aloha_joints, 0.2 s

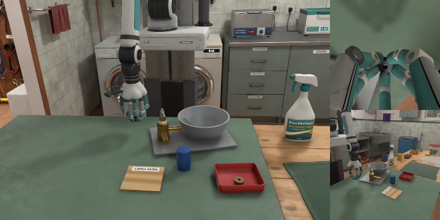R joints 4 39 125 0 16 -167, 465 -29 70, 0 0 -100, -95 30 0, 19, tips 0 -18 146, 17 -5 145, 10 14 145, -10 14 145, -16 -6 145. Torso joints 845. Base. Camera 1451 334 568, -89 -22 -41, -22 98 -4
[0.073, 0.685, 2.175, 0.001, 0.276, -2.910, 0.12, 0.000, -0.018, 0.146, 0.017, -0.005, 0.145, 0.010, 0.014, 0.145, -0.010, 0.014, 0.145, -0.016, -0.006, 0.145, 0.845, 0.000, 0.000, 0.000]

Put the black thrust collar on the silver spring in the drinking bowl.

[0.037, 0.570, 2.189, 0.004, 0.382, -2.918, 0.03, 0.000, -0.012, 0.142, 0.007, -0.002, 0.140, 0.004, 0.006, 0.140, -0.005, 0.006, 0.140, -0.006, -0.002, 0.140, 0.844, 0.000, 0.000, 0.000]
